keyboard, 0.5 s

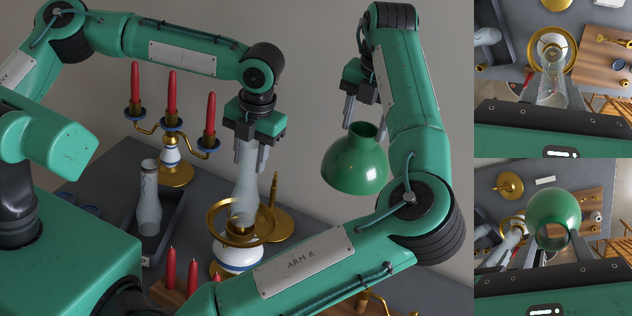R 291 680 997, 0 100 0, 86 0 -52, 55. L 91 789 1015, 0 100 0, 85 0 -52, 37. Camera 1105, 5 61 79, 100 -8 0

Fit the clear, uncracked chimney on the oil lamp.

R> s1 x10 L> f12 w1 x10
